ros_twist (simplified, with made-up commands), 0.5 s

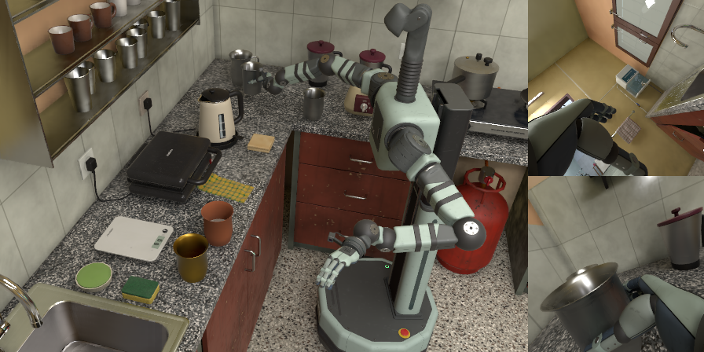R 551 -735 121, 79 -53 -32, -55 -83 0, 81, tips 11 -13 102, 17 82 106, 3 81 106, -11 80 103. L 357 616 208, 44 62 -65, -37 -53 -76, 81, tips 13 10 103, 18 -89 104, 3 -90 105, -11 -90 102. Camera 528 1511 1220, -1 -80 -60, -100 0 1

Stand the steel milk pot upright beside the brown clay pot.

right_twist: {linear: {x: -0.082, y: 0.156, z: 0.014}, angular: {x: -0.01, y: 0.00, z: 0.42}}
right_gripper: {position: 0.068}
right_thumb: {thumb_x: 0.001, thumb_y: -0.003, thumb_z: 0.002}
right_index: {index_x: 0.000, index_y: 0.000, index_z: 0.000}
right_middle: {middle_x: 0.000, middle_y: 0.000, middle_z: 0.000}
right_ring: {ring_x: 0.000, ring_y: 0.000, ring_z: 0.000}
left_twist: {linear: {x: -0.001, y: 0.000, z: 0.000}, angular: {x: 0.00, y: 0.00, z: 0.00}}
left_gripper: {position: 0.081}
left_thumb: {thumb_x: 0.000, thumb_y: 0.000, thumb_z: 0.000}
left_index: {index_x: 0.000, index_y: 0.000, index_z: 0.000}
left_middle: {middle_x: 0.000, middle_y: 0.000, middle_z: 0.000}
left_ring: {ring_x: 0.000, ring_y: 0.000, ring_z: 0.000}
